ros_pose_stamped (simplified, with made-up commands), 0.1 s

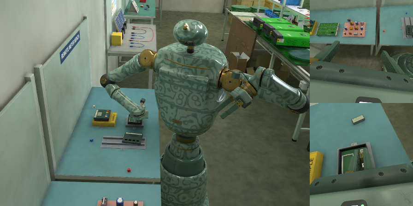R 40 -319 795, -71 -43 -56, -52 86 0, 11. L 408 303 1201, 51 -54 -67, -85 -44 -30, 110. Base. Camera 1434 589 1774, -77 -44 -47, -52 85 5
right_pose: {position: {x: 0.0396, y: -0.3193, z: 0.7946}, orientation: {x: 0.236, y: -0.851, z: 0.127, w: 0.452}}
right_gripper: {position: 0.0109}
left_pose: {position: {x: 0.4078, y: 0.3029, z: 1.2005}, orientation: {x: 0.750, y: -0.522, z: 0.398, w: 0.080}}
left_gripper: {position: 0.1100}
base: {forward: 0.0000, left: 0.0000, turn_left: 0.000}

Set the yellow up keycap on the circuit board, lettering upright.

right_pose: {position: {x: 0.0399, y: -0.3192, z: 0.7874}, orientation: {x: 0.236, y: -0.851, z: 0.127, w: 0.451}}
right_gripper: {position: 0.0081}
left_pose: {position: {x: 0.4077, y: 0.3028, z: 1.2006}, orientation: {x: 0.750, y: -0.522, z: 0.398, w: 0.080}}
base: {forward: 0.0002, left: 0.0001, turn_left: 0.000}
